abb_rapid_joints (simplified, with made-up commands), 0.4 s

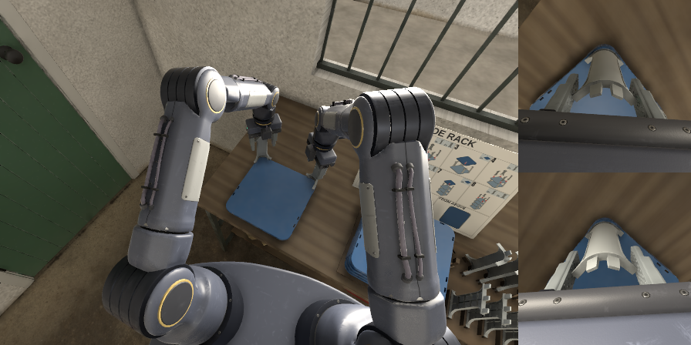R joints -30 65 -27 78 7 46 73, 549 -65 132, 0 0 -100, -88 -47 0, 67. L joints -9 65 -6 64 -18 54 45, 607 129 131, 0 0 -100, 47 -88 0, 67. Torso joints 574. Base. Camera 42 16 835, 53 12 -84, 22 -98 0
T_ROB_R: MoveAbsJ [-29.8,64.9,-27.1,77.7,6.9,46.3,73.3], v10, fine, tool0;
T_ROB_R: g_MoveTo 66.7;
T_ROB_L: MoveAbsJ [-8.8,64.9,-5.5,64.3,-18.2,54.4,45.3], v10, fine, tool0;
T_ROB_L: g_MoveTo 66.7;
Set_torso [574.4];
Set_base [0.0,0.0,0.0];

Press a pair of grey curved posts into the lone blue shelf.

T_ROB_R: MoveAbsJ [-29.6,65.1,-27.0,77.5,7.0,46.2,73.2], v10, fine, tool0;
T_ROB_R: g_MoveTo 56.9;
T_ROB_L: MoveAbsJ [-8.7,65.3,-5.5,63.9,-18.2,54.5,45.1], v10, fine, tool0;
T_ROB_L: g_MoveTo 57.2;
Set_base [0.0,0.1,0.0];
